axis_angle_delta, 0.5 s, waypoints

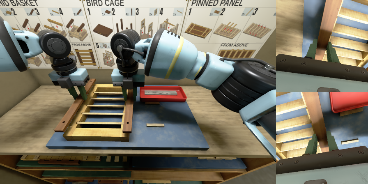R 544 24 99, 1 0 -100, -3 -100 0, 27. L 554 236 98, 0 0 -100, -4 -100 0, 27. Base. Head -1 40. Camera 233 -2 386, 77 -2 -64, -2 -100 0

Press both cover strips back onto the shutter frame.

right position: 0.0 1.2 -1.4; rotation: -0.18 0.01 -0.98 0.5; gripper: 0.0
left position: 0.1 -1.0 -1.4; rotation: 0.99 0.16 0.03 0.1; gripper: 0.0
base: 0.0 0.0 0.0
